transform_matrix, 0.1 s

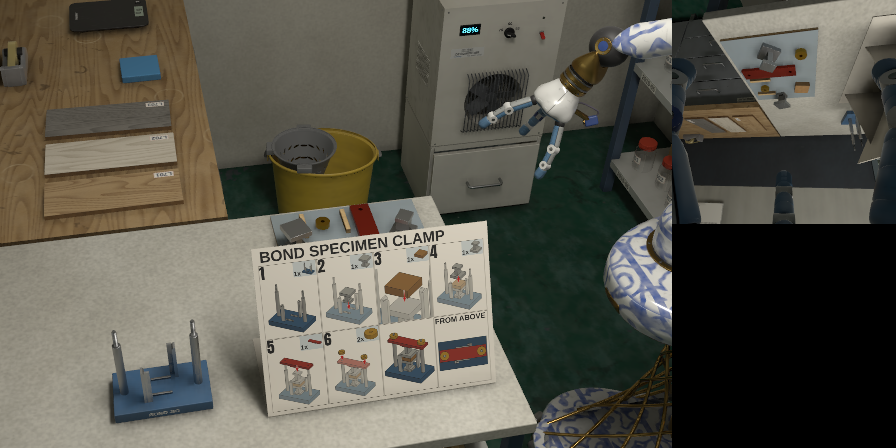R 376 -184 275, 55 -11 -83, 56 78 27, 142, tips 0 -82 147, 71 41 147, -71 41 147. Base. Camera 1110 1243 1362, -19 -74 -64, -97 24 2
matrix: -0.620 0.558 0.552 0.376 0.611 0.784 -0.107 -0.184 -0.493 0.271 -0.827 0.275; gripper: 0.142; thumb: 0.000 -0.082 0.147; index: 0.071 0.041 0.147; middle: -0.071 0.041 0.147
base: 0.000 0.000 0.000

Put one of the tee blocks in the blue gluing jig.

matrix: -0.619 0.558 0.552 0.376 0.612 0.784 -0.107 -0.184 -0.493 0.272 -0.827 0.275
base: 0.004 0.000 -0.006
